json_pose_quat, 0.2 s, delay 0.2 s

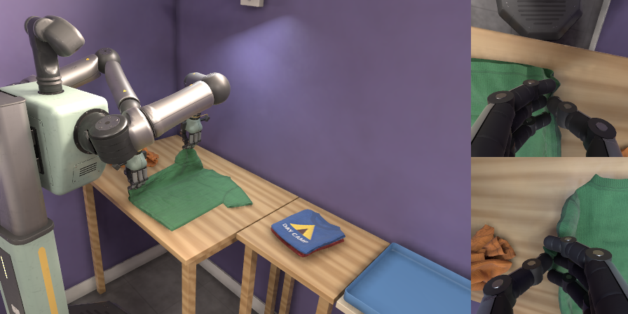R 611 -44 145, 8 26 -96, -12 -96 -27, 0, tips 0 -6 143, 23 3 145, 0 12 147, -23 3 144. L 313 -25 67, 1 10 -100, 10 99 10, 0, tips 0 6 143, 23 -2 144, 0 -11 147, -23 -4 144. Base. Camera -514 -985 788, 77 47 -43, 55 -84 6
{"right": {"position": [0.611, -0.044, 0.145], "rotation": [0.134, -0.989, 0.063, -0.029], "gripper": 0.000, "thumb": [0.000, -0.006, 0.143], "index": [0.023, 0.003, 0.145], "middle": [0.000, 0.012, 0.147], "ring": [-0.023, 0.003, 0.144]}, "left": {"position": [0.313, -0.025, 0.067], "rotation": [0.003, 0.049, 0.998, 0.050], "gripper": 0.000, "thumb": [0.000, 0.006, 0.143], "index": [0.023, -0.002, 0.144], "middle": [0.000, -0.011, 0.147], "ring": [-0.023, -0.004, 0.144]}, "base": [0.000, 0.000, 0.000]}

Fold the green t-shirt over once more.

{"right": {"position": [0.608, -0.072, 0.128], "rotation": [0.180, -0.979, 0.087, -0.044], "thumb": [0.000, 0.000, 0.141], "index": [0.023, 0.003, 0.144], "middle": [0.000, 0.003, 0.144]}, "left": {"position": [0.312, -0.035, 0.057], "rotation": [0.005, 0.049, 0.996, 0.073], "thumb": [0.000, 0.001, 0.141], "middle": [0.000, -0.002, 0.144]}}
